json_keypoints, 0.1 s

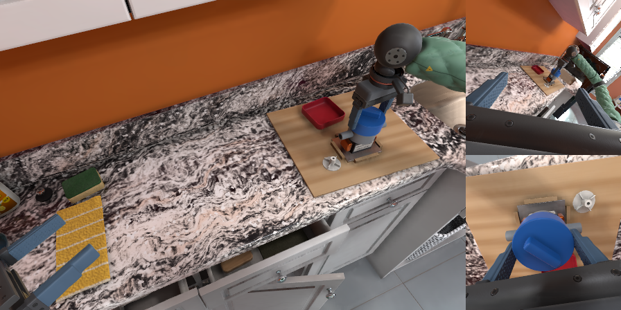R 474 -642 1034, 0 0 -100, 39 92 0, 83. L 625 39 1214, 10 -99 -7, -93 -12 33, 110. Camera 331 -14 1584, 46 -43 -77, -73 -68 -6
{"right": {"points": [474.1, -642.8, 1153.7, 453.7, -690.1, 1033.5, 494.3, -594.9, 1033.8]}, "left": {"points": [612.8, 158.1, 1222.5, 564.2, 31.3, 1235.6, 685.7, 46.8, 1192.1]}}

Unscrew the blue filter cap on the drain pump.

{"right": {"points": [474.0, -642.3, 1153.8, 467.7, -698.3, 1033.7, 479.7, -585.5, 1034.0]}, "left": {"points": [613.0, 158.2, 1222.2, 564.4, 31.3, 1235.5, 686.0, 46.9, 1192.0]}}
